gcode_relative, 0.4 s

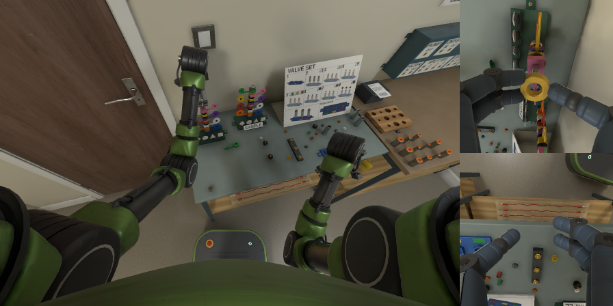R 384 -390 914, 0 0 -100, -38 93 0, 38, tips 0 -28 145, 12 27 147, -12 27 147. L 674 122 1010, 0 -1 -100, 97 25 0, 22, tips 0 20 128, 12 -19 130, -12 -20 131. Base. Head 0 60. Camera 100 -1 1551, 50 0 -87, 0 -100 0

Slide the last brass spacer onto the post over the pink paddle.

T1 G91 G1 X0.0 Y0.0 Z0.0 A0.0 B0.0 C0.0 S37.7
T2 G91 G1 X0.2 Y-0.4 Z-32.9 A0.0 B0.0 C0.0 S7.5
T2 M100 (thumb) 0.0 0.7 0.9
T2 M100 (index) 0.0 0.9 0.0
